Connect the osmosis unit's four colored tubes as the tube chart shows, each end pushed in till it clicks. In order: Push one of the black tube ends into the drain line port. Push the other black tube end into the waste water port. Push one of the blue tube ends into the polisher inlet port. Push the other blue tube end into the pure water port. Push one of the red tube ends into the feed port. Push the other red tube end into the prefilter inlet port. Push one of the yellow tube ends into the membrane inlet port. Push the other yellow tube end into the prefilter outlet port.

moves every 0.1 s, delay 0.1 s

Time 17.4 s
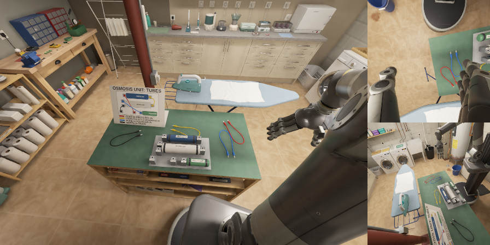C550 R624627337500600500406500533152t500408676i530590678m500590678r470590678e557526271

hold
Ri500503499r500503499
Ri500513494r500513494
Ri500521490r500521490
Ri500528482r500528482
Ri500521485r500521485
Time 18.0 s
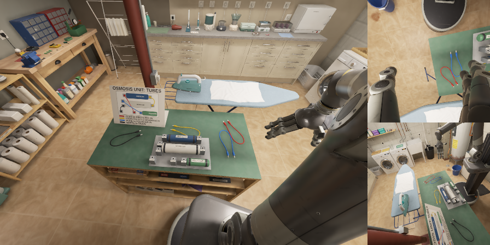C550 R624627337500600500406500533152t500408676i530606671m500590678r470606671e557526271

Ri500512490r500512490
hold
Ri500508494r500508494
Ri500507494r500507494
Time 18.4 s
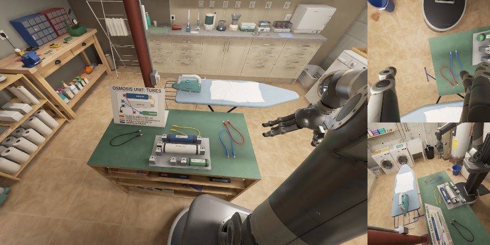C550 R624627337500600500406500533152t500407676i530618663m500590678r470618663e557526271

R500498500i500505496r500505496
R500493500i500503497r500503497e500493500
R500487500e500486500
R500481500i500502498r500502498e500481500
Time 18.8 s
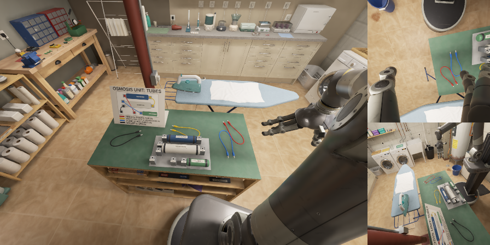C550 R624627337500600500406500533152t500407676i530623659m500590678r470623659e557527271

R500477500e500480499
R500475500i500504496r500504496e500479499
R500478500e500479500
R500478500e500479500
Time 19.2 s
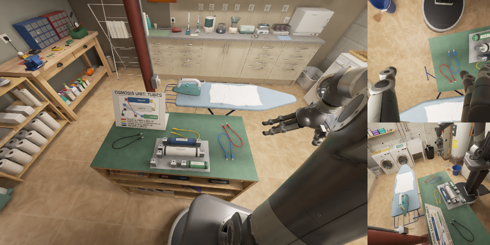C550 R624625337500600500406500533152t500407676i530623659m500590678r470623659e557526271

R500479500e500480500
R500479500i500503497r500503497e500480500
R500480500e500480500
R500481500i500503497r500503497e500480500
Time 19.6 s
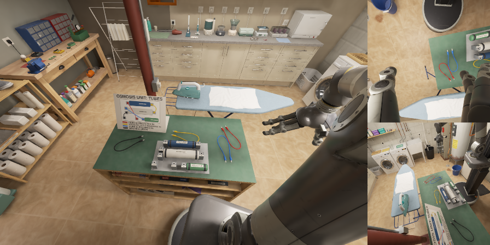C550 R624625337500600500406500533152t500407676i530622660m500590678r470622660e557527271

R500482500e500480501
R500481500e500480501
R500480500r500503497e500480500
R500480500i500503497e500480500
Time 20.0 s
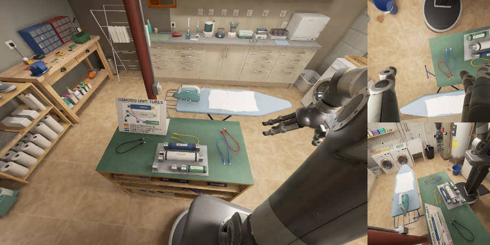C550 R624625337500600500406500533152t500407676i530621660m500590678r470621660e557527271

R500482500e500480501
R500487500r500503497e501481502
R500493500i500503497e501488502
hold
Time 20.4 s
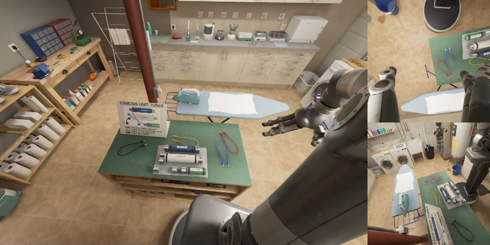C549 R624627337500600500406500533152t500407676i530620661m500590678r470619662e557527271

Ri500503497r500503497
Ri500503497
Ri500503497r500503497
Ri500503497r500503497
Ri500503497 B500500503
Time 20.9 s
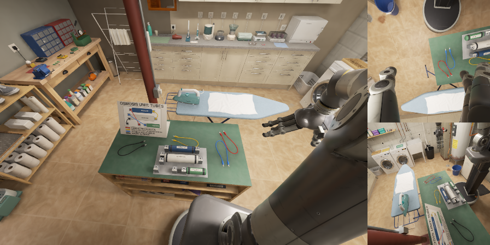C550 R624627337500600500406500533152t500407676i530617663m500590678r470617664e557526272

B499500509
Ri500505496 B499500518
Ri500506495r500506495 B498500528
B497500537
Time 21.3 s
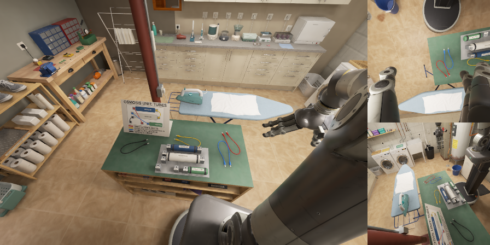C549 R624627337500600500406500533152t500407676i530616665m500590678r470615665e557526272

Ri500505496 B497500545
R499500500i500505496r500505496 B496500552
Rr500505496 B495500559
Ri500504497r500505496 B495500565
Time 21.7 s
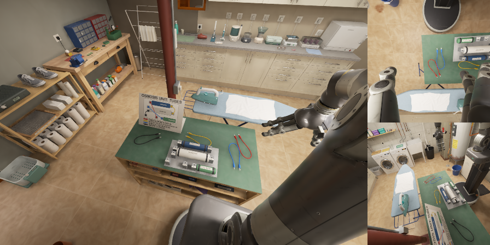C550 R623627337500600500406500533152t500407676i530622660m500590678r470619662e558526271

R499499500r500504496 B495500570
Rr500503497 B495500574
B494500577
B494500579
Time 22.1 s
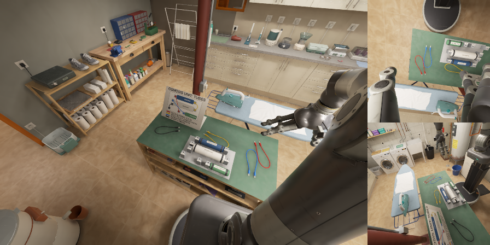C550 R623627338500600500406500533152t500407676i530624657m500590678r470624658e558526271

B494500580
B494499580
B494499579
B494499576
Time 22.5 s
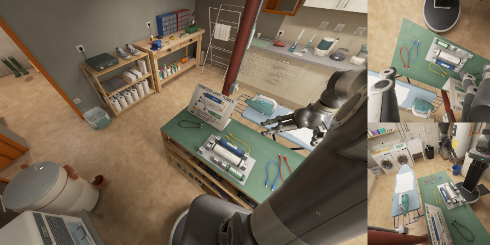C550 R623627338500600500406500533152t500407676i530625657m500590678r470624657e558526271

B495500573
B495500569
B495500564
B496500557
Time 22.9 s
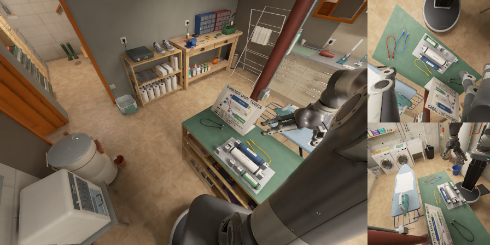C550 R623627337500600500406500533152t500407676i530625657m500590678r470624657e558526271

B496500550
R501500500 B497500543
R501500499 B497500535
B498500525
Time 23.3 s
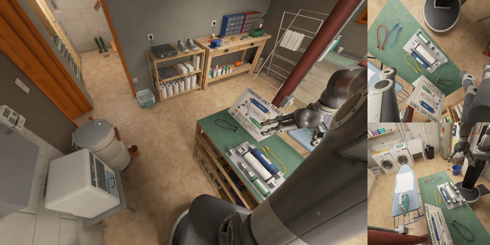C550 R623627338500600500406500533152t500407676i530625657m500590678r470624657e558526272

B499500516
R501500499 B500500508
B506500509
B520500523
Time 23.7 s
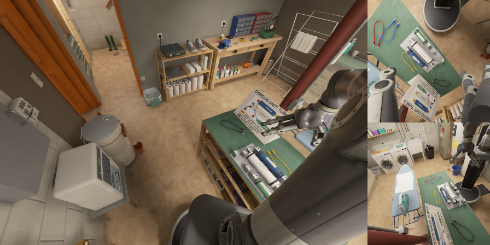C549 R624627337500600500406500533152t500407676i530625657m500590678r470624657e557526271

B536501540
R500502506 B547502553
B551502557
B549502555
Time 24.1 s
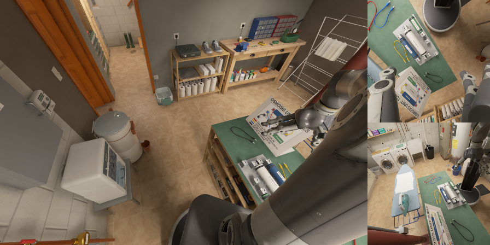C550 R623627337500600500406500533152t500407676i530625657m500590678r470624657e557526271

B540502547
R499499499 B527501533
R499499498 B512500513
R501499496
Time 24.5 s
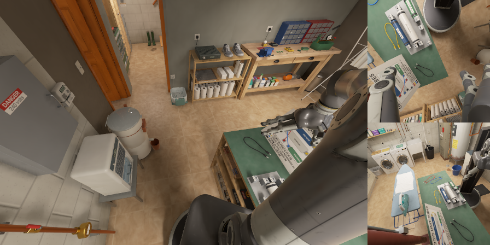C550 R623627337500600499406500533152t500407676i530625657m500590678r470624657e557526270

hold
hold
hold
hold
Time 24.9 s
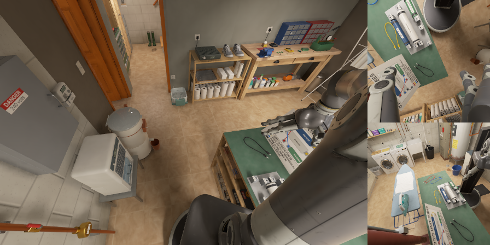C550 R624627337500600500406500533152t500407676i530625657m500590678r470624657e557526271

R500499498
R500499499
hold
hold
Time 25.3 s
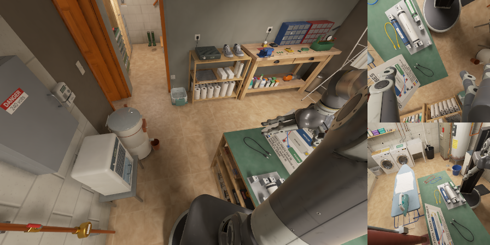C549 R624627337500600500406500533152t500407676i530625657m500590678r470624657e557526272

R504510503500505500500t500504500m500496500
R508520505501510500500t500512500m500488500
R511528508501513500500
R512531509501515500500t500510499m500489499
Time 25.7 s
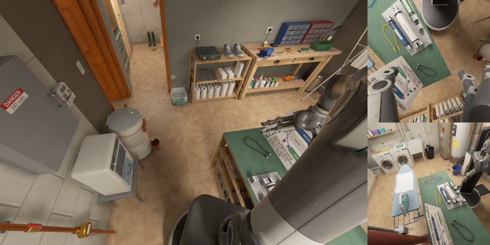C550 R626633339500600501409500542144t500415677i530625657m500582679r470624657e558527275

R512533510501516500500t500508499m500490499
R513535510501517499500t500507500m500489500
R514536511501517499500t500507500m500488500
R514536511502517499500t500507500m500487500
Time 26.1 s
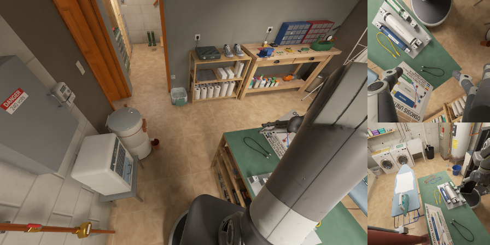C550 R631648343500600501423500564122t500424676i530625657m500569678r470624657e563532287

R514537511502517499500t500507500m500488500
R514537511502517498500t500508500m500488500
R513537512502517498500t500508499m500488500e507521529
R513537513502517499500t500509500m500488497
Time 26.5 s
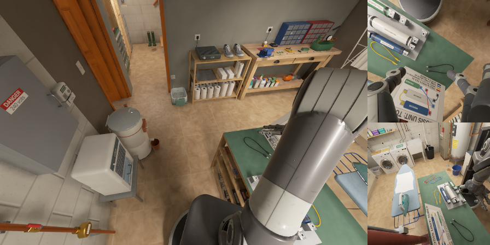C550 R637665349501600502442499582100t500432676i530625657m500555678r470624657e568540299

R513538514501517499500t500509500m500488492
R514538513501517498500t500510500m500488486
R513537513502517498500t500510500m500488485
R512535513502517498500t500510500m500489490
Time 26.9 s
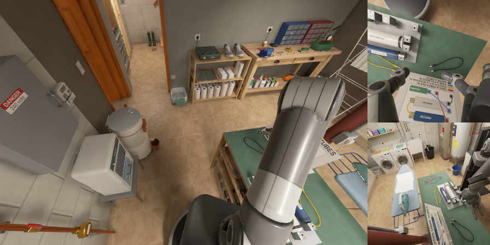C550 R643682354503600502466499594073t500442676i530625657m500539668r470624657e572551312

R512534513502517499500t500509498m500489495
R512532514502517499500t500511491m500490498
R513530514502517498500t500512487m500494499
R512528513502517498500t500512484m500495500e503529519
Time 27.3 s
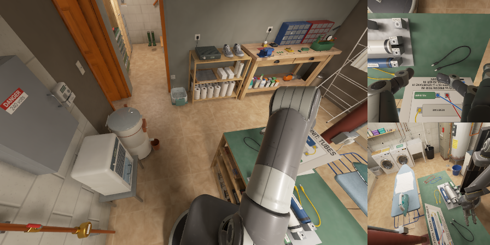C550 R648695359505600502489498599052t500452674i530625657m500527660r470624657e576564322

R511526512502517499500t500512488
R511526513502517499500t500509493m500498500
R512525512502517499500t500507498
R511525512502517499500t500505500
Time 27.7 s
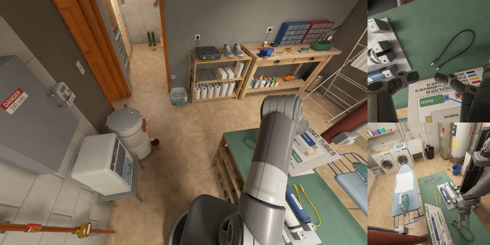C550 R654709366507600502519496598032t500468657i530625657m500523660r470624657e578577329

R511525512502517499500t500505501
R511525512502516499500m500498499
R511526511502516498500t500505499i500496504m500493497r500496503
R510526509502515498500t500501500i500500501m500498500r500501500
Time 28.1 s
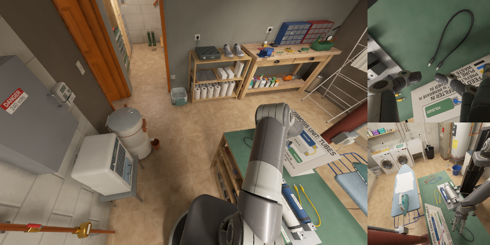C550 R659720371508600502543494590026t500473658i530625657m500522660r470624657e581590334

R508527508502513499500t500503498i500496503m500495498r500497503
R507528507502511499500t500501501i500501498m500504502r500503498e503530505
R505526505501507499500i500503498r500501499
R502522503501503499500t500500501i500503497
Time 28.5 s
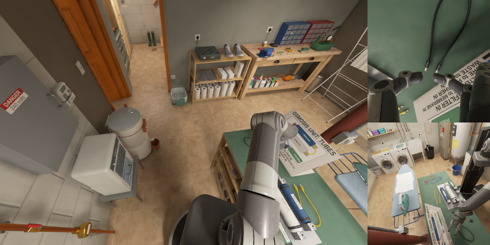C550 R662732374510599502560492580021t500475657i530619662m500519659r470624658e583604337

R501512501i500505496
R500504500
hold
hold
Re501497499
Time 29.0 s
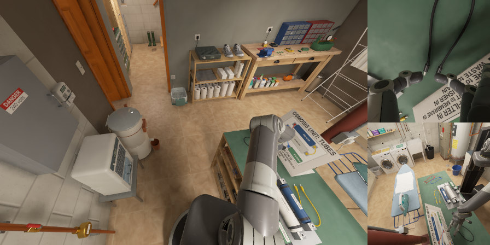C550 R663737375511599503561491579024t500475658i530624657m500522660r470624657e584609337

Re508493496
Re513490493
R500500499500501500500e514488491
R500500499e513489491
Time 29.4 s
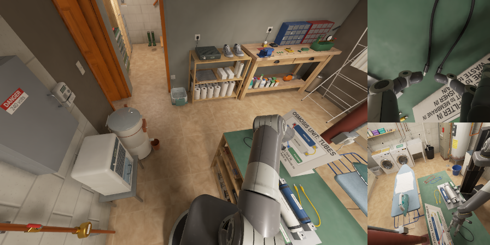C550 R663737375511599503561491579024t500475658i530625657m500522660r470624657e587607336

R501499500500500500500e513492492
Re508496495
hold
hold
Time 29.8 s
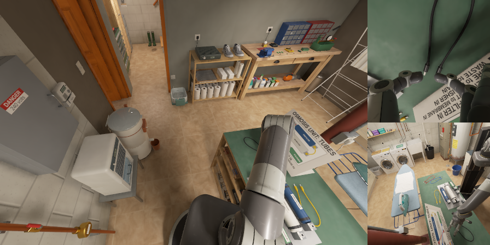C550 R663737375511599503561491579024t500475658i530625657m500522660r470624657e592604333

R499504500501495501500t500498500m500502500
R500508500501491502500t500497500m500503500
R501510500501490502500m500503500
R501510501501490502500
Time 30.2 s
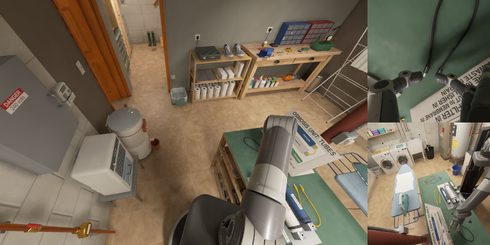C550 R663739375509599504556491583026t500474658i530625657m500524660r470624657e594604331

R500512500501494501500
R500514499
R500513500
R500510501
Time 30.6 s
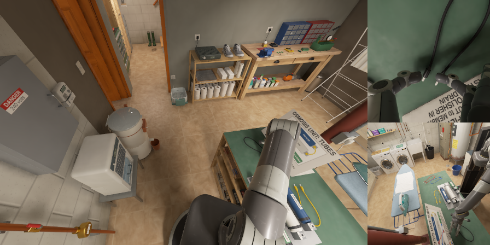C550 R663744375507600506548492587030t500473658i530625657m500525660r470624657e598608330

R500507500
R500504500
hold
hold
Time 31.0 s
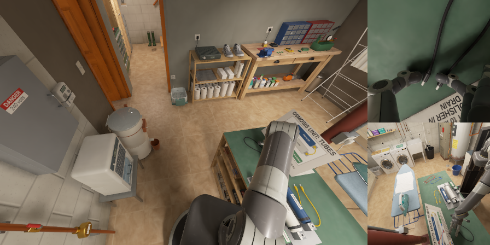C550 R663747375507600506548491587030t500472658i530625657m500525660r470624657e598611330

hold
hold
hold
Rt500507500m500495500
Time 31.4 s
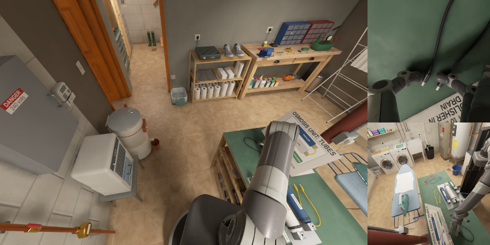C550 R663747375507600506548491587029t500472658i530625657m500525660r470624657e598611330

hold
Rt500506500m500495500
Rm500495500
Rt500502500m500495500
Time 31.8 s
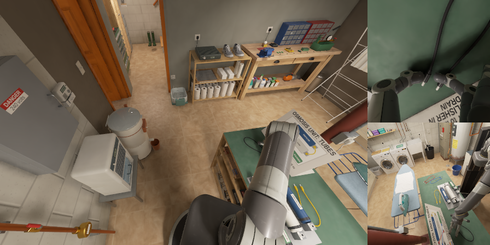C550 R663747375507600506548491587019t500478658i530625657m500521660r470624657e598611330

Rt500502500m500495500
Rt500503500m500495500
Rt500504500m500495500
Rt500504500m500495500
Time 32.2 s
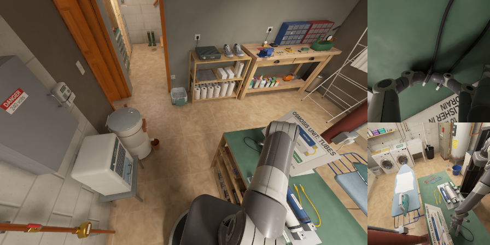C550 R663747375507600506548491587012t500480658i530625657m500515660r470624657e598611330

Rt500502498i500499501m500495497r500499501
Rt500507495i500496504m500486491r500495505
Rt500513491i500493506m500478484r500493506
Rt500514491i500491507m500477485r500493506
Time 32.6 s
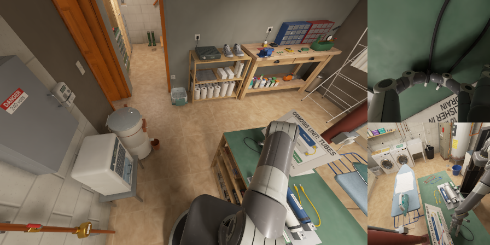C550 R663747375507600506548491587008t500482658i530624658m500513660r470624658e598611330

Rt500515491i500490508m500476485r500492506
Rt500515491i500493505r500492506
Ri500497502r500492506
Ri500498501r500492505
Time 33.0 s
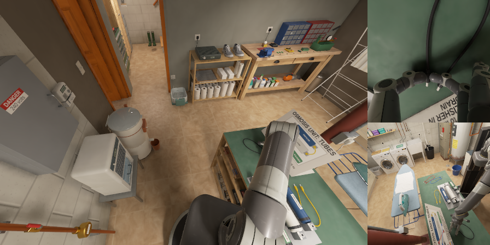C550 R663747375507600506548491587006t500483657i530610669m500512660r470613666e598611330

R500496500i500497502r500492505
R500487500i500496503r500493504
R499476500502500502500i500495503r500493504
R497469499503502505500i500498501r500494503
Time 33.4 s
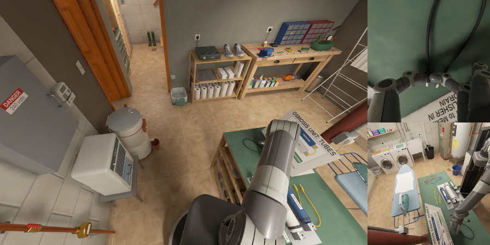C550 R663743375507600507548491587005t500483657i530607671m500512660r470604672e598609330

R494464499505506506500i500501499r500495503
R489462500508509506500i500499500r500496502
R484463501509512506500
R483467500509515505500i500496502
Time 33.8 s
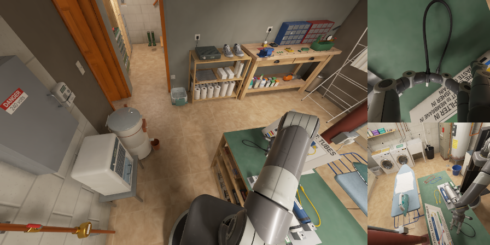C550 R659728375500599516557487581005t500483657i530605672m500512660r470599675e600593325

R482472500509516503500i500495502r500498500
R481475501508517502500
R481475501507517501500i500495502r500498501
R481477501507516500500i500495502m500476483
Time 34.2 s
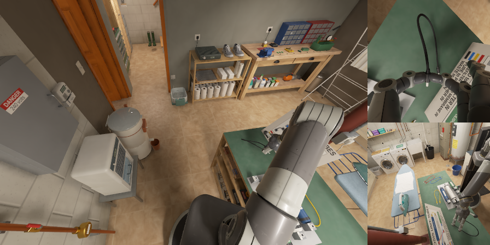C550 R652717376502596528574480564005t500483657i530599674m500512660r470596676e598576318

R481478502507517500500
R482478502507517500500
R482478504507517499500
R483478504507517499500
